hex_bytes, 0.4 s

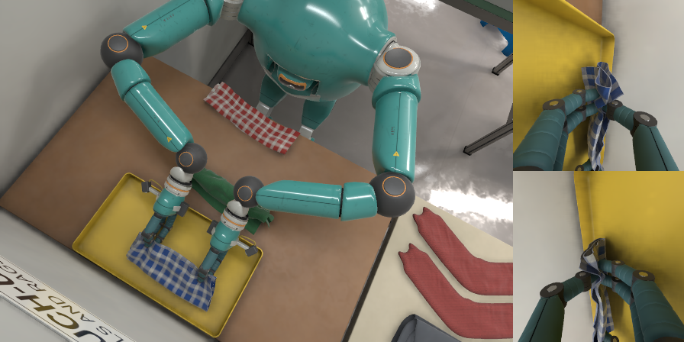R -206 818 86, -44 47 -76, 25 88 40, 0, tips 0 -6 142, 12 6 144, -12 7 144. L -73 815 8, -44 46 -77, -24 -89 -40, 0, tips 0 8 143, 12 -6 144, -12 -5 144. Base. Camera 1669, 6 95 32, 100 -7 0

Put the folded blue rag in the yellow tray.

8037FC75C6C98107F2FFF80080080080080080080080080080D7F475B8FB809813FFF800800800800800800800800800800800800
